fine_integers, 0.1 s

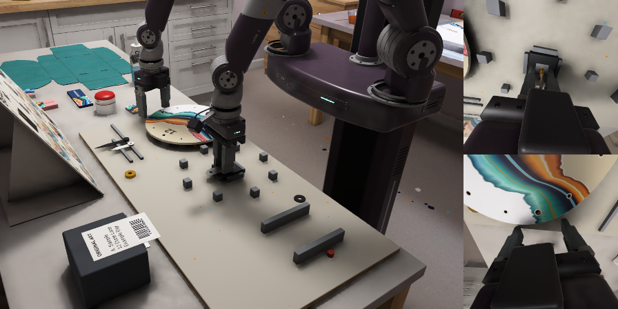R 403 -373 35, 1 0 -100, 96 30 1, 80. L 402 4 40, 1 -1 -100, 0 100 -1, 23. Base. Camera 862 685 562, -50 -70 -51, -83 56 3
40322,-37309,3547,18592,25222,82,8000,40221,367,4016,51,31333,-109,2305,0,0,0

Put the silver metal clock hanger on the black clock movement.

40320,-37313,3542,18593,25224,82,8000,40215,302,4083,53,31330,-107,3805,-2,-7,1
